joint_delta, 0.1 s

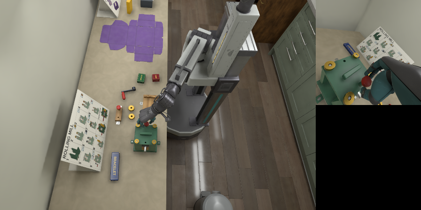R joints -63 98 94 -26 -74 49, 407 551 204, -2 -1 -100, 96 27 -2, 31, tips 14 24 121, 25 70 123, 6 70 123, -8 29 71, -17 30 60. Torso joints 704. Base. Camera 429 1041 1370, -7 -47 -88, -100 3 6

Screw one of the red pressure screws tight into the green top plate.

R552503479679604159502t501499501i500501500m500501500r500502504l499501507 B500500500
